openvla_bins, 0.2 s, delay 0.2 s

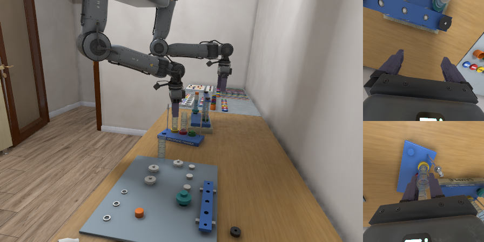R -31 -39 1092, -2 92 40, -15 -40 90, 29. L 230 -192 1290, -6 95 32, -2 -32 95, 94. Base. Camera 428, 6 -95 -31

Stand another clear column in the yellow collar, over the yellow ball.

128 129 129 123 127 129 66 128 128 128 128 128 128 255 128 128 128
